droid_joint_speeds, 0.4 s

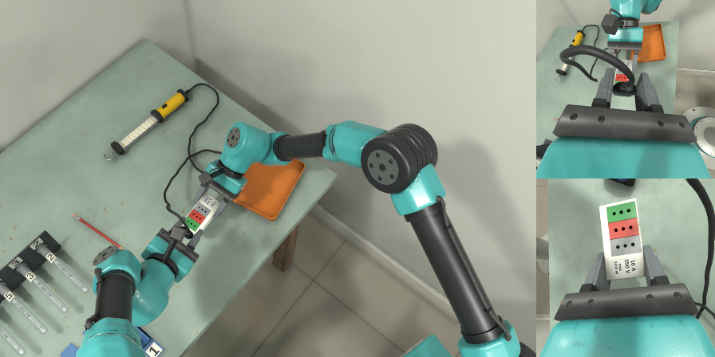R joints -3 59 82 -146 -54 -134, 699 27 84, -18 72 -67, 92 36 14, 50. L joints 2 30 106 81 39 25, 617 122 218, 49 -78 -39, -86 -36 -36, 34. Camera 210 231 1240, 36 -28 -89, -58 -82 3

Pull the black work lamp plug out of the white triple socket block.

[0.06, 0.24, -0.25, -0.05, -0.25, 0.23, 0.58, -0.02, -0.12, 0.02, -0.48, -0.17, 0.60, 1.00]
